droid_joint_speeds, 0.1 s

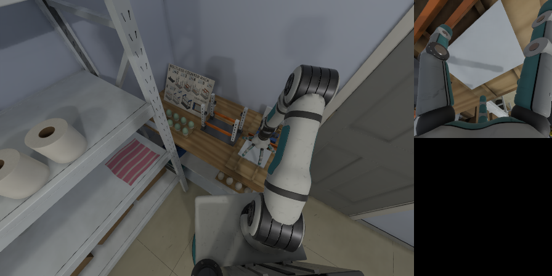R joints 20 48 111 0 22 -163, 502 -163 78, -1 0 -100, -80 60 0, 158, tips 0 -90 147, 112 -36 130, 53 73 147, -53 73 147, -109 -35 133. Torso joints 857. Base. Camera 14 181 952, 57 -3 -82, -6 -100 0

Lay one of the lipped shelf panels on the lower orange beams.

[-0.01, 0.12, -0.05, 0.00, -0.07, 0.01, 0.00, 0.000, 0.000, 0.000, 0.000, 0.000, 0.000, 0.000, 0.000, 0.000, 0.000, 0.000, 0.000, 0.000, 0.000, 0.000, -0.001, 0.000, 0.000, 0.00]
